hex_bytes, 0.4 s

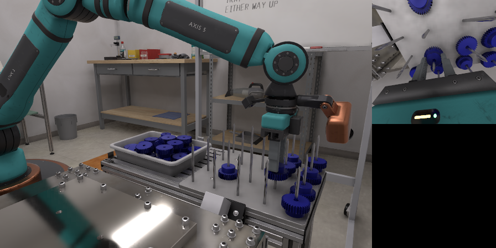R 206 234 538, 0 100 0, 58 0 81, 35. Camera 300, 0 25 97, 100 1 0

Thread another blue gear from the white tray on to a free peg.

81180C8E77ED8057FF8CA
